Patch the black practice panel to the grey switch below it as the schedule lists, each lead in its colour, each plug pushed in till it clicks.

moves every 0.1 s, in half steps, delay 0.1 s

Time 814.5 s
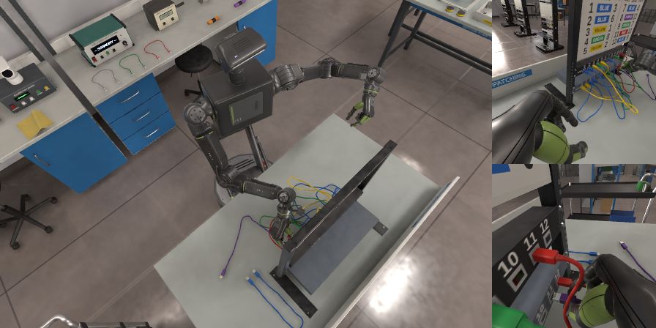C560 R529804320541577451423501436002t514534624i516557626m506545563r490543556l478542551e462784395 L607760451438577481471500596014t515474624i515433626m507456574r490460566l479461560e590758536

R502498498e498488486
R501498496e500488488
R501498496e503492492
R501498496
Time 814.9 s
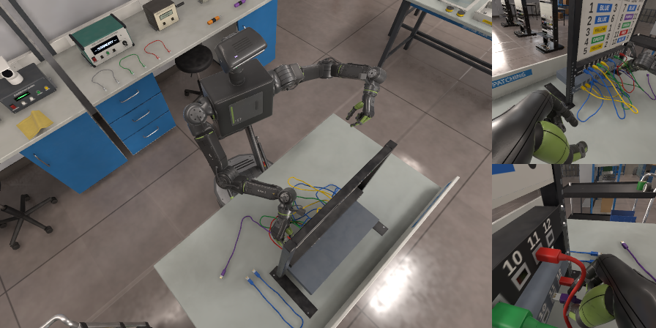C560 R530804320541577451423501436002t514534624i516557626m506545563r490543556l478542551e462782393 L607760451438577481471500596014t515474624i515433626m507456574r490460566l479461560e590758536

R501498496
hold
hold
R502498500
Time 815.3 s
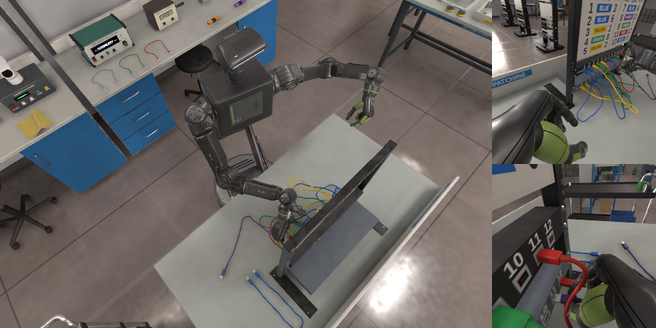C560 R530804319541577451423501437002t513534624i516557626m506545563r490543556l478542551e462782392 L607760451438577481471500596014t515474624i515433626m507456574r490460566l479461560e590758536

hold
hold
R498498502
R498500502
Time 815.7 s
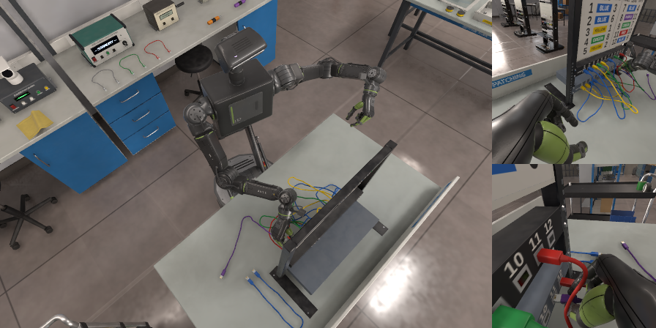C560 R530804319541577451423501437002t513534624i516557626m506545563r490543556l478542551e462782393 L607760451438577481471500596014t515474624i515433626m507456574r490460566l479461560e590758536

hold
R496502501
R496502499
hold
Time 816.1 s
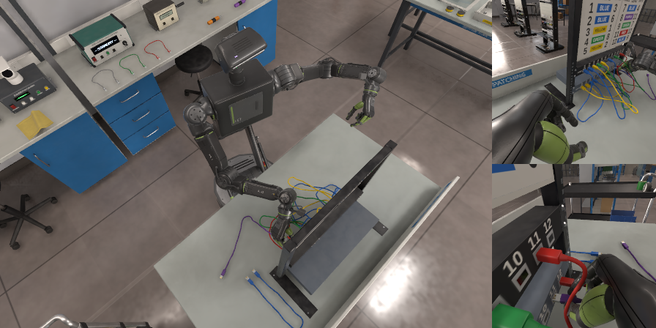C560 R530805320541577451423501436002t513534624i516557626m506545563r490543556l478542551e462783393 L607760451438577481471500596014t515474624i515433626m507456574r490460566l479461560e590758536

R500498498
R502498498
hold
R500498498
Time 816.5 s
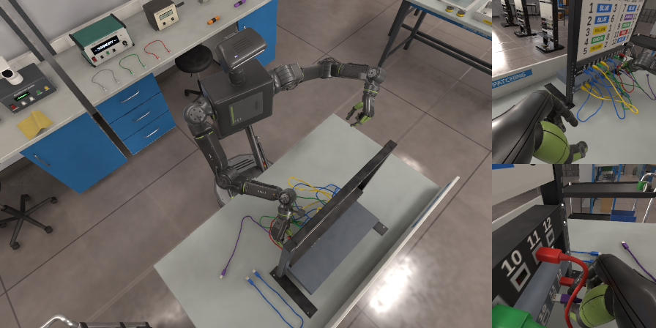C560 R530805319541577451423501437002t513534624i516557626m506545563r490543556l478542551e462782393 L607760451438577481471500596014t515474624i515433626m507456574r490460566l479461560e590758536

R500498498
hold
hold
R500496502
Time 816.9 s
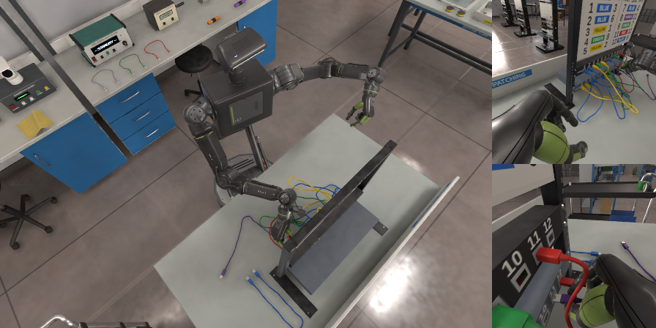C560 R530805319541577451423501437002t512534624i516557626m506545563r490543556l478542551e462782393 L607760451438577481471500596014t515474624i515433626m507456574r490460566l479461560e590758536

hold
R498496502
R498494502
R500494502
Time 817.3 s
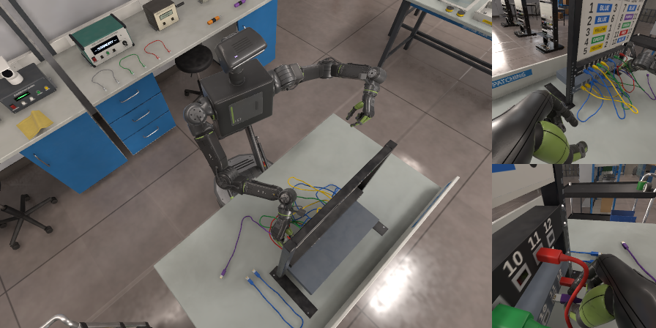C560 R530804320541577451423501436002t513534624i516557626m506545563r490543556l478542551e462782393 L607760451438577481471500596014t515474624i515433626m507456574r490460566l479461560e590758536

R500494502
R500494502
R500494502
R500496500
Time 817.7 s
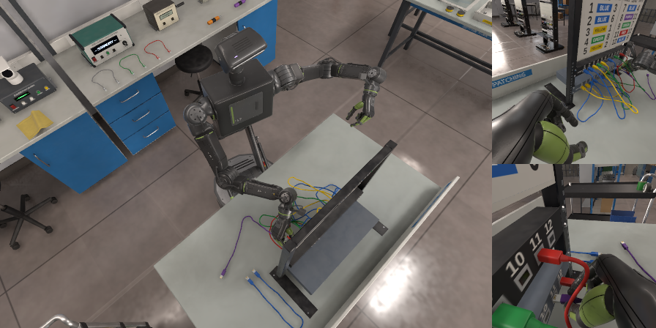C560 R530804320541577451423501436002t513534624i516557626m506545563r490543556l478542551e462782393 L607760451438577481471500596014t515474624i515433626m507456574r490460566l479461560e590758536

R500498498
hold
R500498498
hold
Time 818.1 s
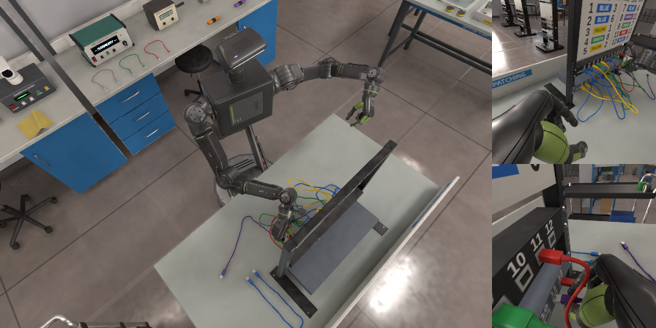C560 R530804320541577451423501437002t513534624i516557626m506545563r490543556l478542551e463782393 L607760451438577481471500596014t515474624i515433626m507456574r490460566l479461560e590758536

hold
R498498502
R495498503
R493500505
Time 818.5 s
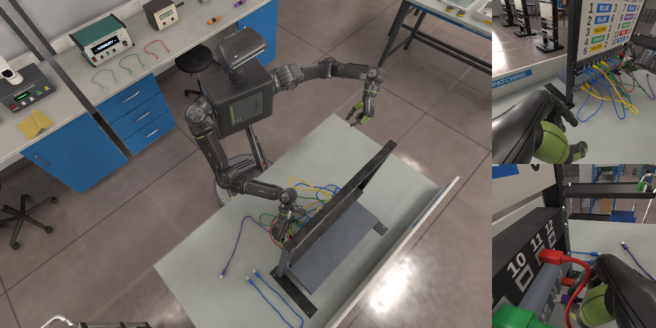C560 R530804320541577451423501436002t513534624i516557626m506545563r490543556l478542551e462782393 L607760451438577481471500596014t515474624i515433626m507456574r490460566l479461560e590758536

R491498507
hold
hold
hold
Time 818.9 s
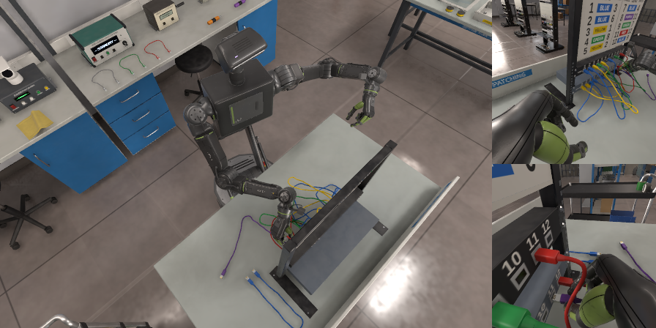C560 R530804321541577451423501436002t513534624i516557626m506545563r490543556l478542551e461783393 L607760451438577481471500596014t515474624i515433626m507456574r490460566l479461560e590758536

hold
R498502500503508496500
R496504499505516495500e517486496
R496502499505514497500
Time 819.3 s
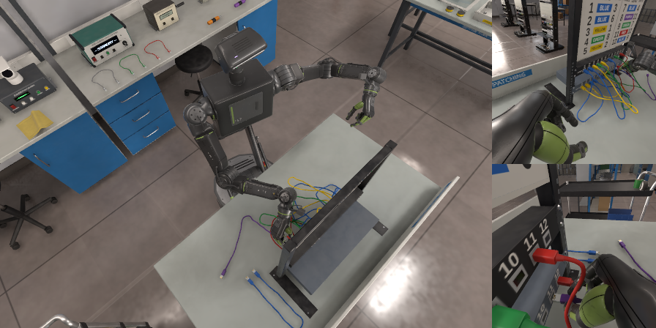C560 R529805321540577450419504441002t513534624i516557626m506545563r490543556l478542551e463782393 L607760451438577481471500596014t515474624i515433626m507456574r490460566l479461560e590758536

R496498499502508498500e505486491
R498498500
hold
hold
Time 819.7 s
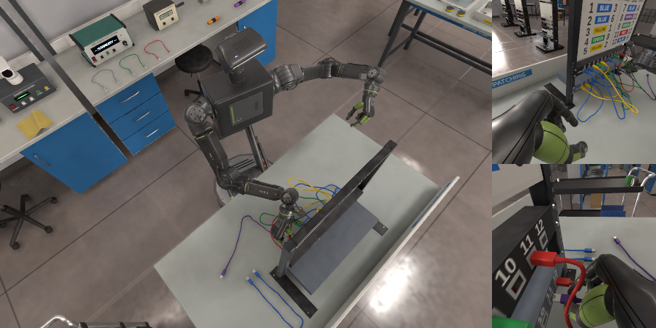C560 R529805320539577449417505444002t513534624i516557626m506545563r490543556l478542551e463780392 L607760451438577481471500596014t515474624i515433626m507456574r490460566l479461560e590758536

R498498502
hold
R500498502
R500496500
R500496498
R503498496e503488490
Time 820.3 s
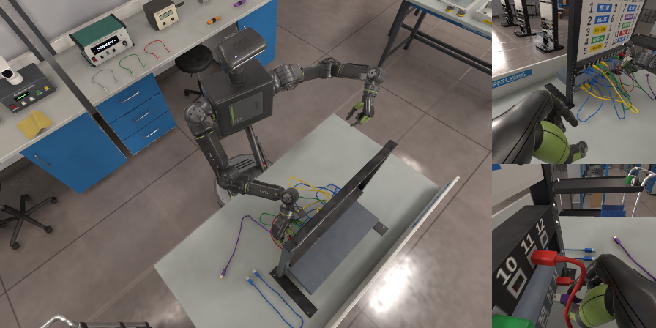C560 R530805320539577449417505444002t513534624i516557626m506545563r490543556l478542551e464780392 L607760451438577481471500596014t515474624i515433626m507456574r490460566l479461560e590758536

R503498496e502484488
R501498494e503486490
Re505492495
hold
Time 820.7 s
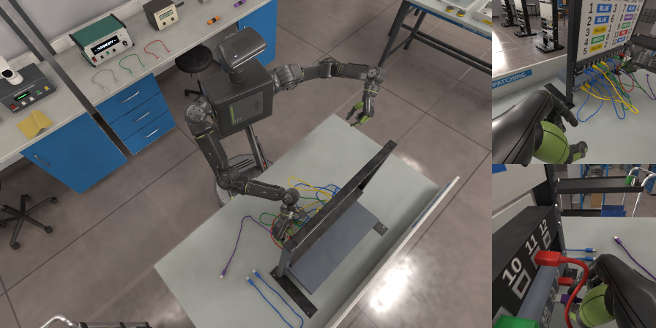C560 R530805320539577449417505444002t512534624i516557626m506545563r490543556l478542551e464778390 L607760451438577481471500596014t515474624i515433626m507456574r490460566l479461560e590758536

hold
hold
R498498500
R496498501
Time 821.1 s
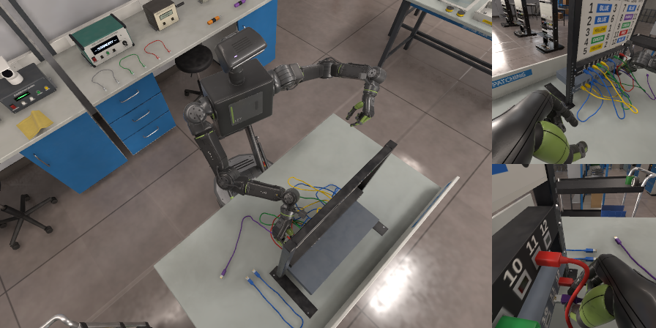C560 R530804320539577449417505444002t512534624i516557626m506545563r490543556l478542551e464778389 L607760451438577481471500596014t515474624i515433626m507456574r490460566l479461560e590758536

R498498502
R498496502
R500494502
hold
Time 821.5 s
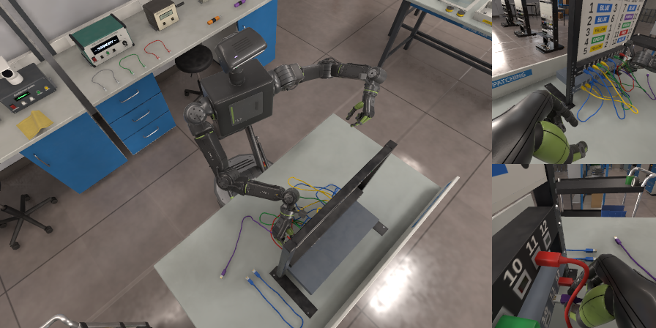C560 R530804320539577449417505444002t513534624i516557626m506545563r490543556l478542551e463778389 L607760451438577481471500596014t515474624i515433626m507456574r490460566l479461560e590758536

R500496498
R501498496
hold
hold
